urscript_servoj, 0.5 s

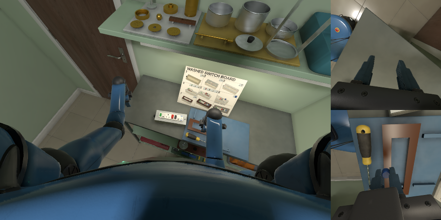R joints 6 -7 106 0 -99 -87, 387 -249 933, 0 -1 -100, 99 -15 0, 18. L joints 8 26 65 0 -91 -90, 585 288 942, 0 0 -100, 99 15 0, 50. Torso joints 845. Base. Camera 94 1 1752, 47 1 -88, 2 -100 0
servoj([0.1037, -0.1301, 1.8524, -0.0076, -1.7231, -1.5258]) # right
rq_move(207) # right
servoj([0.1413, 0.4539, 1.1274, -0.0015, -1.5813, -1.5659]) # left
rq_move(119) # left
set_torso([0.845])
set_base([0.000, 0.000, 0.0000])

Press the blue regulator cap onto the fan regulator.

servoj([-0.1959, 0.0899, 1.6091, 0.0017, -1.6966, -1.2244]) # right
rq_move(234) # right
servoj([0.1417, 0.4531, 1.1289, -0.0008, -1.5819, -1.5662]) # left
set_base([0.000, 0.000, 0.0002])
